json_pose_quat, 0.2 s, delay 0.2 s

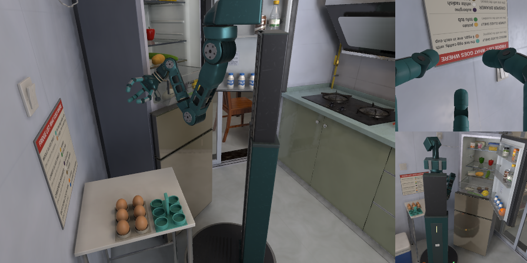R 471 -18 1194, 46 83 -32, -60 56 58, 56, tips 0 -37 153, 31 18 152, -31 18 152. Base. Camera 16 1031 1529, 14 -90 -42, -99 -14 -2
{"arm": {"position": [0.471, -0.018, 1.194], "rotation": [0.381, -0.163, 0.796, 0.442], "gripper": 0.056, "thumb": [0.000, -0.037, 0.153], "index": [0.031, 0.018, 0.152], "middle": [-0.031, 0.018, 0.152]}, "base": [0.000, 0.000, 0.000]}

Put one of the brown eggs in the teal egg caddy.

{"arm": {"position": [0.473, 0.064, 1.136], "rotation": [0.268, -0.264, 0.810, 0.450], "middle": [-0.032, 0.018, 0.152]}}
